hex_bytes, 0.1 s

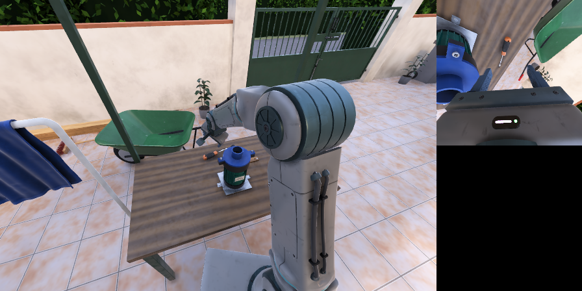R -27 489 582, -13 85 51, -78 -41 48, 78. Base. Head 7 42. Camera 750, 0 67 74, 100 0 0

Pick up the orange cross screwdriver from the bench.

81187C87F8B77EA5674A6800800800800800
